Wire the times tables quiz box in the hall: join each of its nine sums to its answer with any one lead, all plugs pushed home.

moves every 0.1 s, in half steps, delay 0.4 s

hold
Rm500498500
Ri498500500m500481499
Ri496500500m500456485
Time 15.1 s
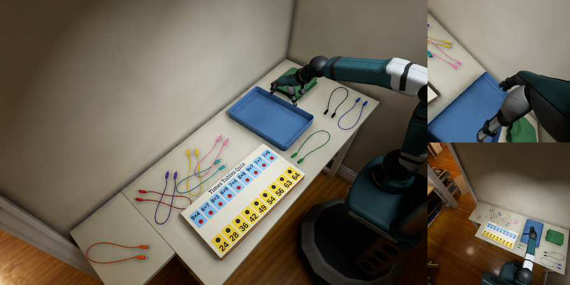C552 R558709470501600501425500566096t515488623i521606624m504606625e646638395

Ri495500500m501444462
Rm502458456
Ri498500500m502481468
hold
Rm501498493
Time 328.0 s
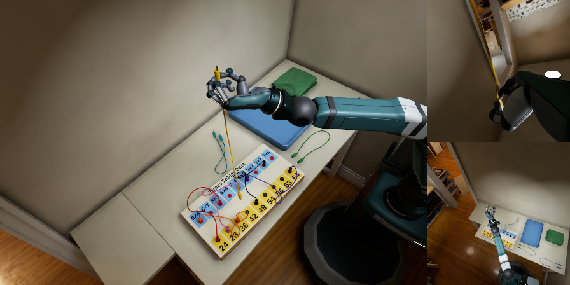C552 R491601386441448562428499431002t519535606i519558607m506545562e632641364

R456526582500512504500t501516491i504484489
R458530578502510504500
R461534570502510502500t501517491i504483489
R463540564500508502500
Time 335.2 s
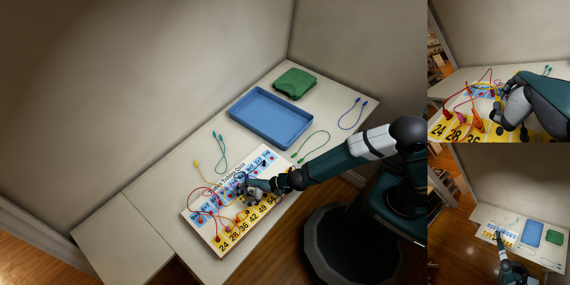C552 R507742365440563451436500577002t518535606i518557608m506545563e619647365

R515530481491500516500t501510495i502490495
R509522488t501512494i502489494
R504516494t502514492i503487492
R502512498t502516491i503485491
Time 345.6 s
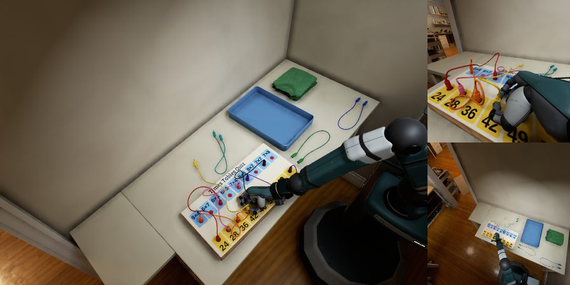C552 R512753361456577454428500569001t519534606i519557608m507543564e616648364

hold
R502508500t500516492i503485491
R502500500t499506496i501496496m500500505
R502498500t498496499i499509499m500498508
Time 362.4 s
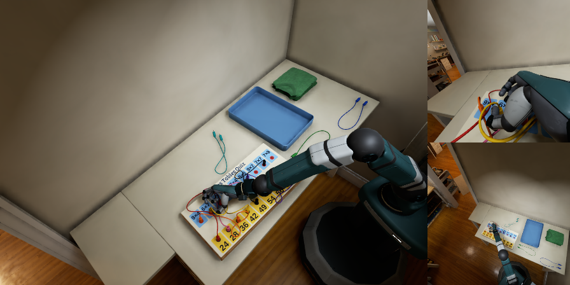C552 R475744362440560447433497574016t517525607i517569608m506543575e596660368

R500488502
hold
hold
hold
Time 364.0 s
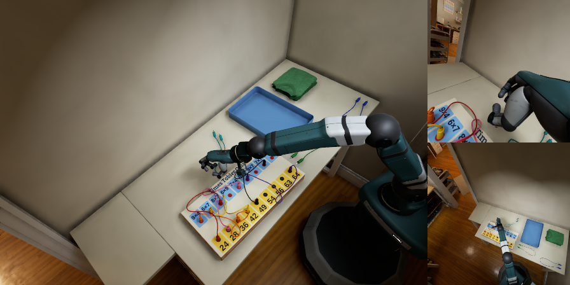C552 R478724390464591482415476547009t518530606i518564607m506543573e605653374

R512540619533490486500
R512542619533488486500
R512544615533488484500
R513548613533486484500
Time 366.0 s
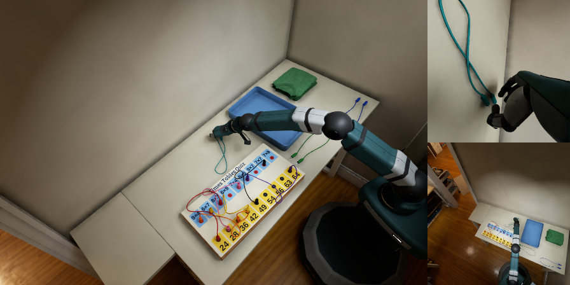C552 R487761466492581558401500486012t518528606i518566608m506543574e590680403

R500512500i501495500
R502510500t500501500i501495500
Rt500502500i501495500
Rt500503500i501495500
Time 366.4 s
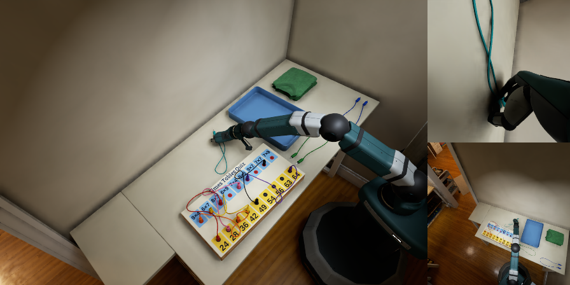C552 R487769466488577563402500481006t518532606i518562608m506543574e589683404

Rt500503500i501494500
R504510500t500502499i500496498
R504502500t501509495i502489494m500500497
R504490500t502516490i503484489
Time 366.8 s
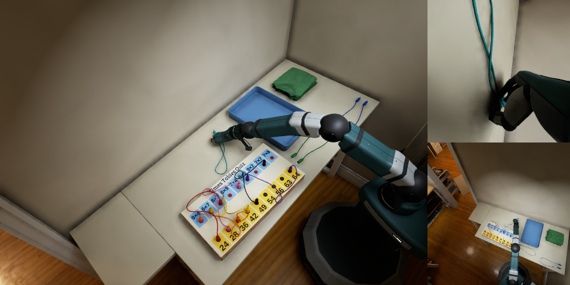C552 R487769466487577563402499481003t517534606i518560608m506543574e588684404

R502474502t503518489i504482488m500500497
R500462502t502514492i503485491m500500497
R500464500t501510495i501489494m500500497
R500474500t501508496i502491495m500500497
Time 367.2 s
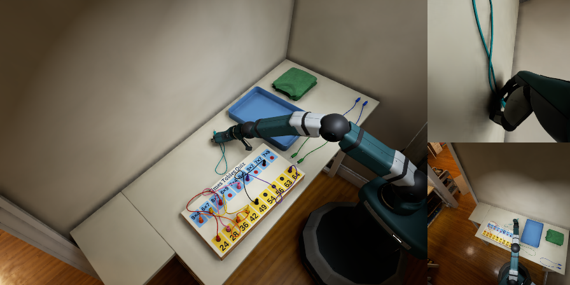C552 R487769466488577563402500481001t517535606i518558608m506543573e589683404

R500486500m500500497
Rm500500497
hold
Rm500500497
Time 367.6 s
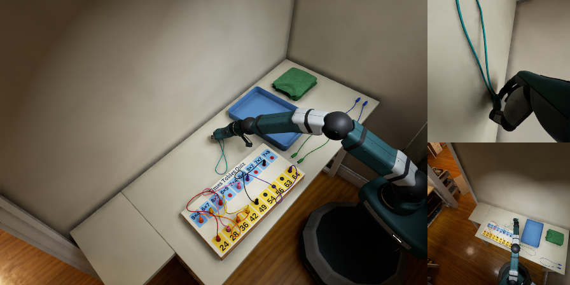C552 R487762466488577563402500481001t518535607i518558608m506543569e590680403

hold
hold
Rm500501499
hold
hold
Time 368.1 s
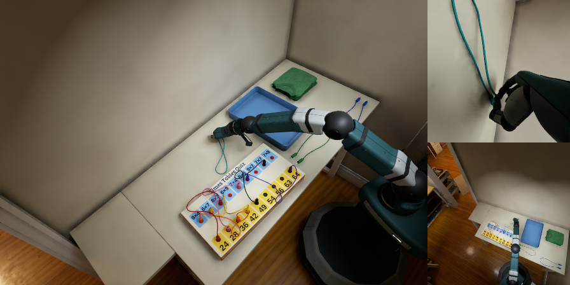C552 R487761466488577563402500481001t518535606i519558608m506543565e591679403

hold
hold
hold
hold
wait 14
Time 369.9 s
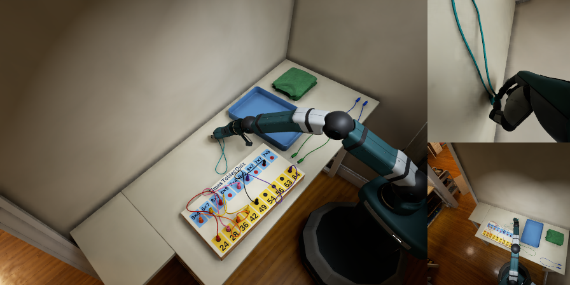C552 R487761466488577563402500481001t518535606i519558608m506544563e591679403

hold
R500488500
R500474496
R501454480492506506500
R500438462481512511500
R499428444475516515500
R499430432469520519500
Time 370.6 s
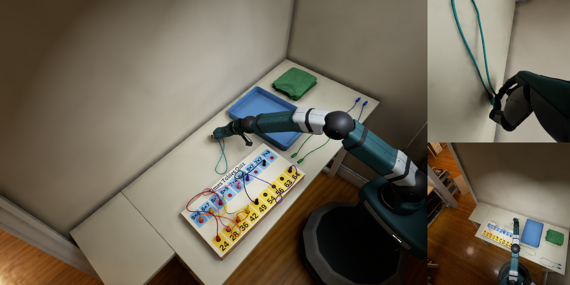C552 R487760466488577563402500481000t518536606i519558608m506544563e591679403

R500434428465522520500
R500436426463522520500t502507496m500501499
R504442426463522520500t502509495i501490494
R506448424461522520500t502508496
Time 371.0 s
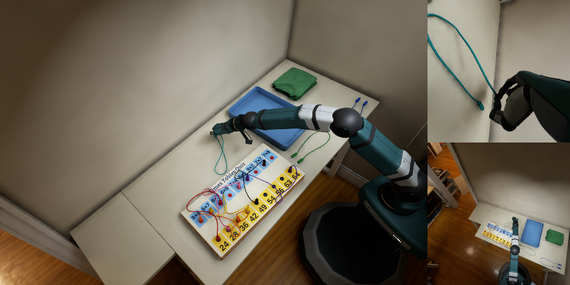C552 R487748458486583554401491489001t518536606i519558608m506544563e595671398

R510456424459524520500i501491495
R512464424457524520500t501508496
R516470425457524520500i501492496
R516474423457522518500
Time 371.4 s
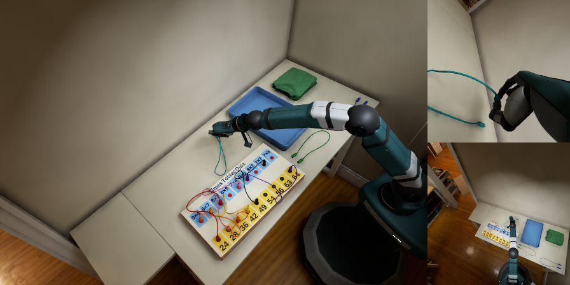C552 R487734442480592534404475511001t519535606i519558608m506545563e601660391

R516474423455522518500
R516476423455522518500
R516480425453522518500
R514488425453520516500
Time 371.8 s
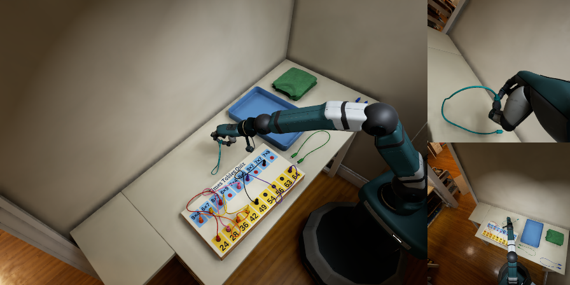C552 R489726425468594509413467537002t519535606i519558608m506545562e609653384

R508506426453520514500
R501524430453518514500
R495540436455518514500
R493552446459516512500
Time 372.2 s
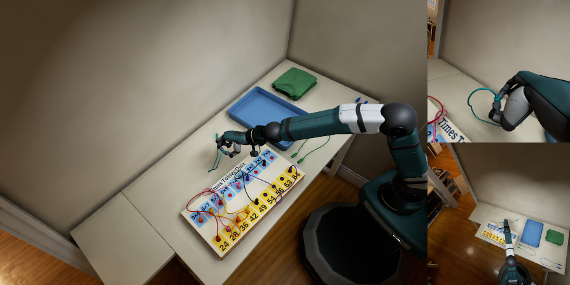C552 R492720407454588484426473561002t519535607i518558608m506545562e616647378

R494560458470510509500
R495560472480506505500
R499556484
R500548494496500500500
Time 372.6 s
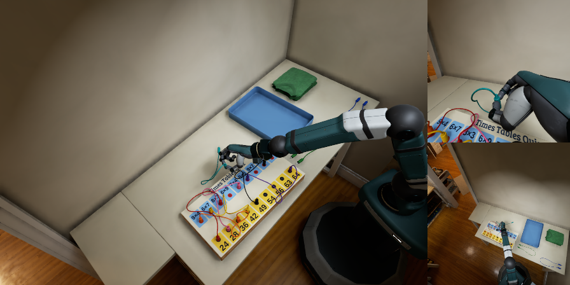C552 R492724392442573464438489578002t519535607i518558608m506545562e617646375

R500534500
R500522500500500500500
hold
hold
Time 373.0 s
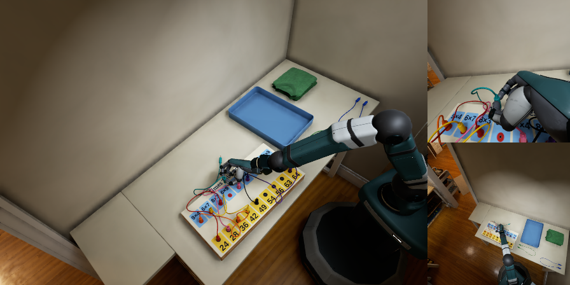C552 R491737385436563456443500582002t519535607i518558608m506545562e610650374

hold
hold
hold
hold
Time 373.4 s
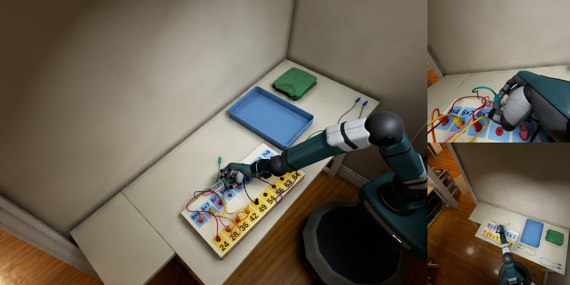C552 R491742385436563456443500582002t519535607i518558608m506545562e607652375

hold
R500496500502500502500t499508495
R502490500504498504500
R508484492506496504500
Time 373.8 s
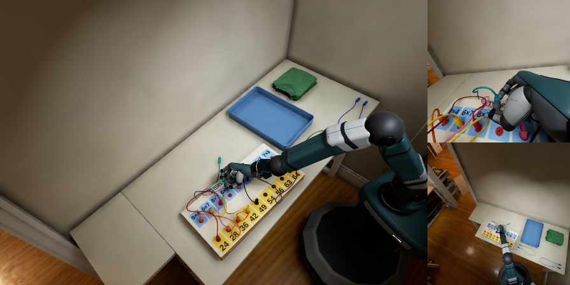C552 R491742385436563456443500582002t519535607i518558608m506545562e607652375

R515484483506494504500
R519494475504494502500
R519508473502494500500
R511522481
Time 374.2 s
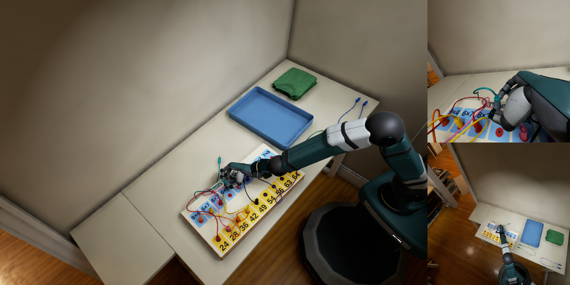C552 R491741385436563456443498582002t519534606i518558608m506545562e608652374

R504532492
R500528498
R500516498
R500506498
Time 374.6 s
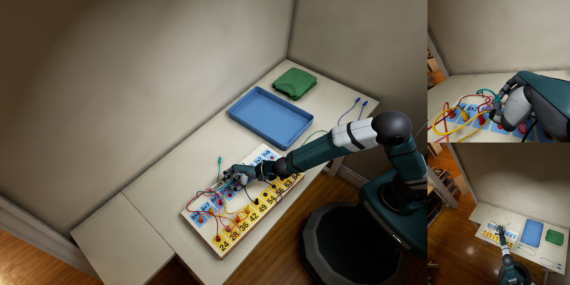C552 R495740380436563456439494579002t518534606i518558608m506545562e610650373

hold
hold
hold
R500510502498502500500
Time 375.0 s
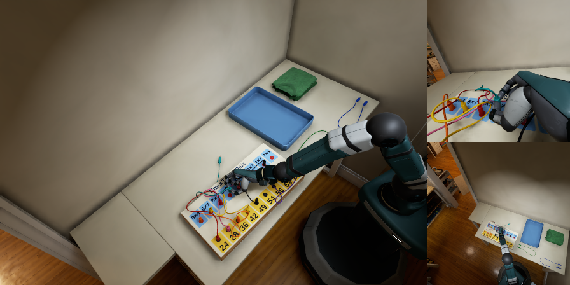C552 R495745379437563455439494579002t518534606i518558608m506545562e608651373

R498520504496504500500
R498522502496502500500
R498518500
R500516500
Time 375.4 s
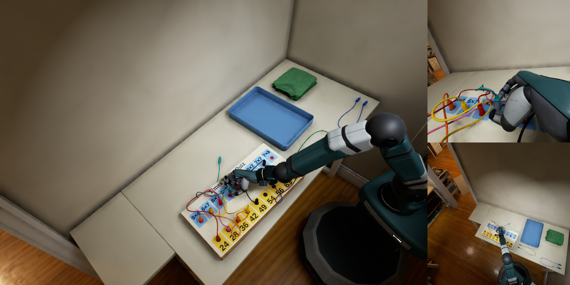C552 R495745379437563455439495579002t518534606i518558608m506545562e607652373

R500514502
R500510500
R500506500t500511495i502489494
Rt501513494i503488493
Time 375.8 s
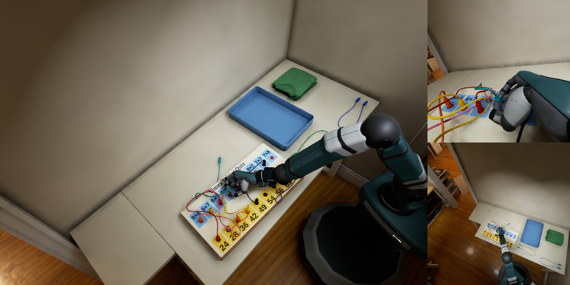C552 R495749379436562455440496580002t518534606i518558608m506545562e605654374

Rt501514493i503486492
Rt501516491i502484490
Rt501518489i499484489
Rt502520488i502482488
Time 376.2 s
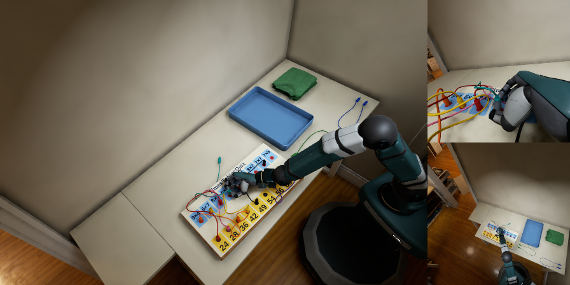C552 R495751380436562455440496580002t518534606i518558608m506545562e603655374

hold
hold
hold
hold
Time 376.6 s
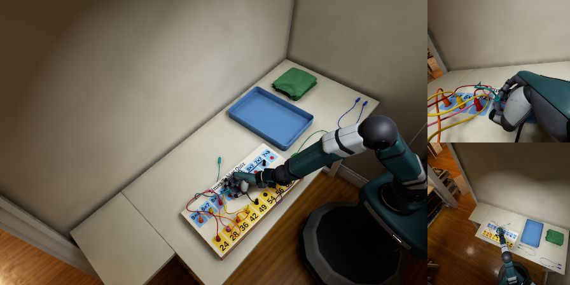C552 R495751380436562455440496580002t518534607i519557608m506545562e603655374

hold
R500498498
R500494498
R498496500500500498500
R498502502502498496500t502518489i503484489
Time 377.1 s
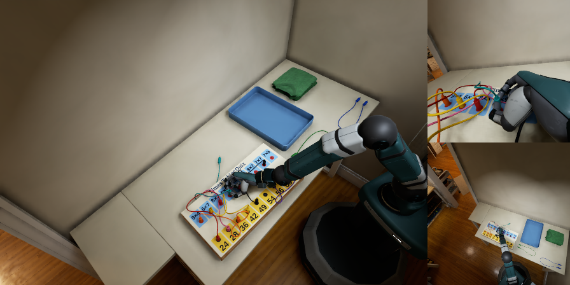C552 R495751380436562455440496580002t518534607i519557608m506545562e603655374

R498506500t501514492i502487492
R498508500500500500500i502488492
Rt501516491i503486491
Rt501518489i503485490
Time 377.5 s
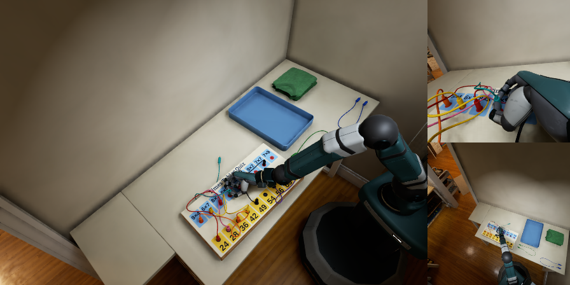C552 R495751380437563455440497580002t518534607i519557608m506545562e604654374

Rt501520488i503483489
Ri504482488
hold
R500502500
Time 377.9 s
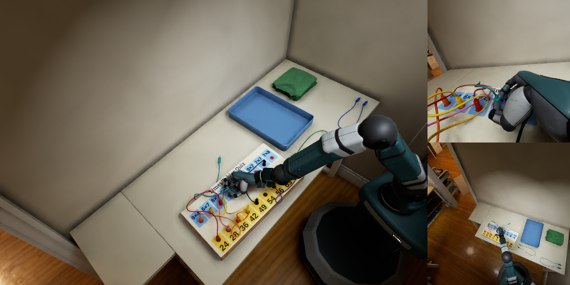C552 R494751380437564455440497580002t519534607i519557608m506545562e603655374

R502498498
R504494498504498502500
R506494496506496506500
R504500496506496506500
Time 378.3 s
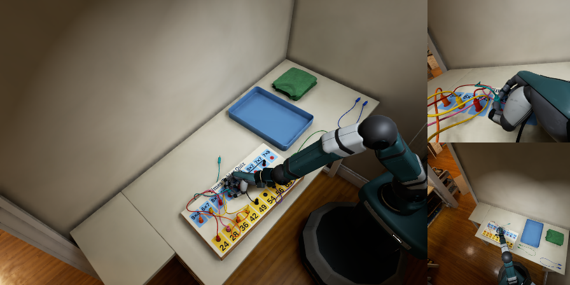C552 R494751380437564455440497580002t519534607i518556608m506545562e603655374

R502506498t501519488i504484489
R502506498t500515491i503487492m500500499
R502508498500500500500t500515492i503488493
Rt500516491i503486492
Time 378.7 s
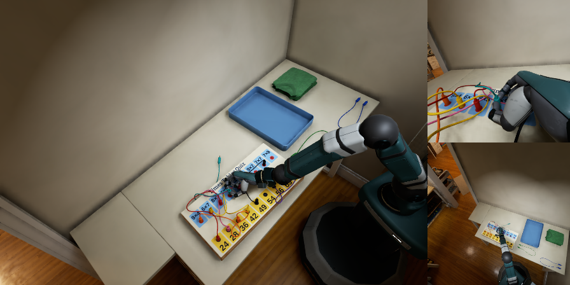C552 R495750380437564456439493579002t519534608i518556608m506545562e604654374

Rt500518489i503485490m500500501
Rt500520488i504483489
Rt501521487i504482488
R500506500
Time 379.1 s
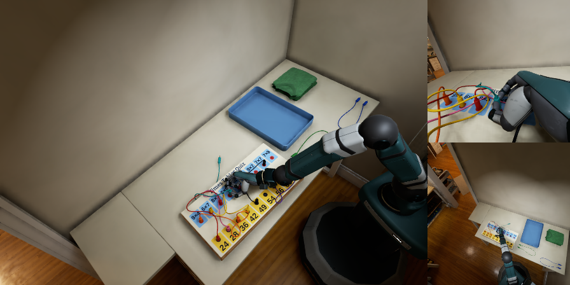C552 R495751380436563457438491578002t520534607i518557608m506545562e604654374

R500502500
R500498498
R498500500498502504500
R498502502496502508500t500519488i504484489
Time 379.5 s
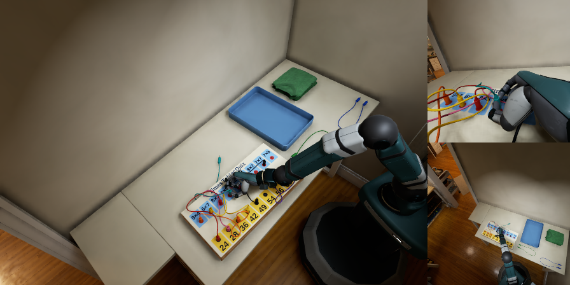C552 R495751380436563457438491578002t520534607i519557608m506545563e604654374

R498506500t499515491i502487492m500500499
R500508500t499512494i502490495
Rt499513492i501489493
Rt500515492i500487492
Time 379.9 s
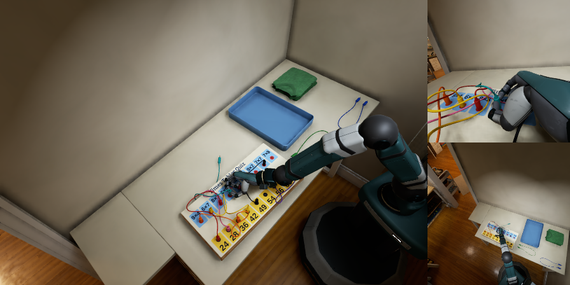C552 R495750380435563456439491578002t520534608i518557608m506545563e604654374

R498504500t500517490i503485490
Rt501519489i504484489m500500501
Rt501521487i504482488
R500504498
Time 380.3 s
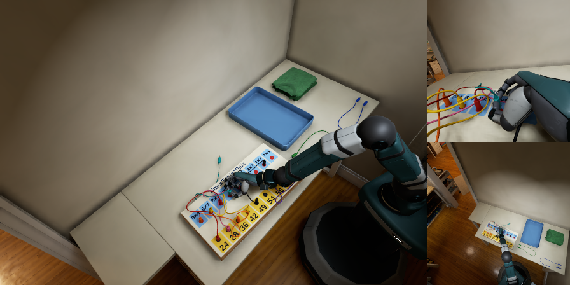C552 R495751380434561456439491579002t519534607i519557609m507545562e603655374

R500508498
R502514498
R502518498
R502524498498500500500
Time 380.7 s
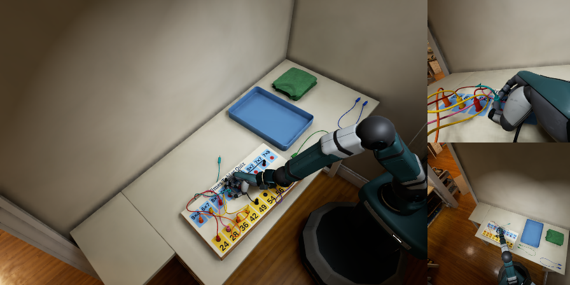C552 R495751380434561456439491579002t520534607i518557609m507545562e602655374

R502524498
R502528498
R502528496
R502528496
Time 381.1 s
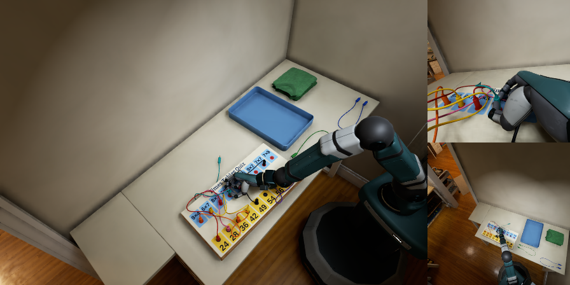C552 R495753380434561456439490579002t520534607i519557609m507545563e602656374

hold
R500526494
hold
hold
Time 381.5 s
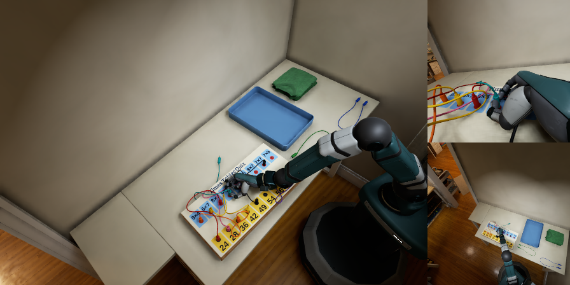C552 R495754380433560457440490579001t524535607i519557608m507544562e600657374

hold
hold
R500510498t498519488
R500502500t497514492i503488492m499500503
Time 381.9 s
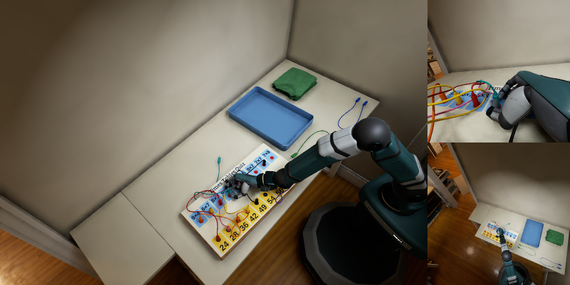C552 R495755380433561457440490579000t525535607i518557608m507544562e600657375

R500500500t496504498i501499497m499500508
R500498498496500500500t493497499i499507499m499500508
R498494496494500496500t493496499i499508500m499500507
R494492492492500492500t495505497i500499500m499501507
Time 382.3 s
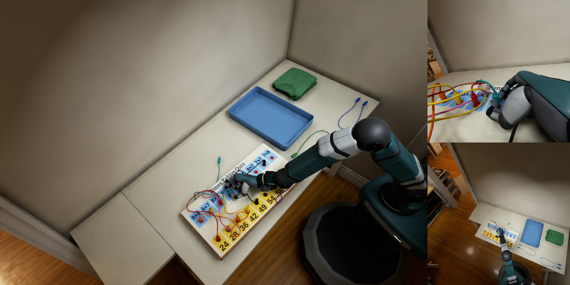C552 R495755380434561457440490579000t525535607i518556609m507544562e600657375

R495490486492500490500t499513494i502488496m500501503
R495488486494500490500t502520490i504481491m500501498
R494492492496500494500t503519489i503484491m500500497
Rm500500497
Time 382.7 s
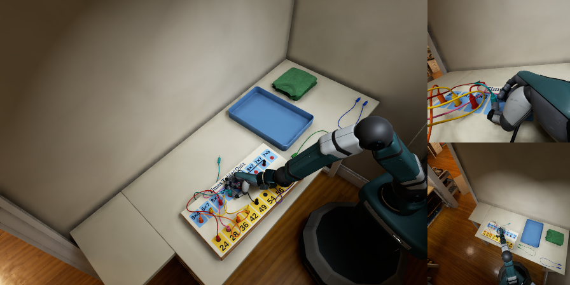C552 R496754382435562457440492580005t519532607i518561607m507543569e602656375

Rt504519489m500500497
Ri504483489m500500497
Rm500500497
hold
